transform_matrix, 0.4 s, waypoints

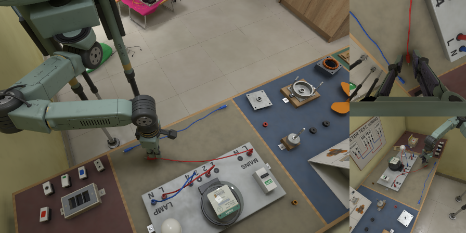R 645 152 79, 8 0 -100, 90 -42 7, 24. Base. Camera 958 147 836, -49 13 -86, 33 94 -4
matrix: 0.422 0.903 0.081 0.645 0.906 -0.423 0.001 0.152 0.035 0.073 -0.997 0.079; gripper: 0.024
base: 0.000 0.000 0.000

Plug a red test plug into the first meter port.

matrix: 0.363 0.931 -0.032 0.644 0.927 -0.365 -0.083 0.136 -0.089 0.000 -0.996 0.051
